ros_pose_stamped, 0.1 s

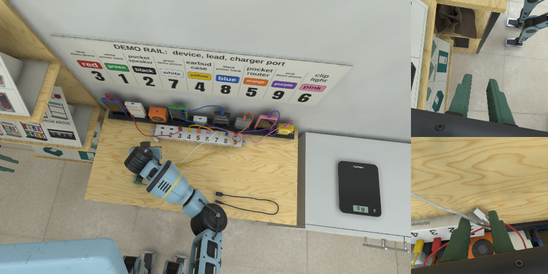R 588 6 83, 41 6 -91, -15 99 0, 27. L 444 480 168, -6 -41 -91, -99 12 1, 22. Base. Camera 343 -249 1123, 30 4 -95, 12 -99 0
right_pose: {position: {x: 0.5880, y: 0.0059, z: 0.0832}, orientation: {x: -0.073, y: 0.974, z: 0.015, w: 0.214}}
right_gripper: {position: 0.0269}
left_pose: {position: {x: 0.4435, y: 0.4796, z: 0.1681}, orientation: {x: 0.651, y: -0.729, z: 0.137, w: 0.163}}
left_gripper: {position: 0.0224}
base: {forward: 0.0000, left: 0.0000, turn_left: 0.000}

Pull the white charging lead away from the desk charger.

right_pose: {position: {x: 0.5898, y: 0.0077, z: 0.0829}, orientation: {x: -0.077, y: 0.975, z: 0.016, w: 0.209}}
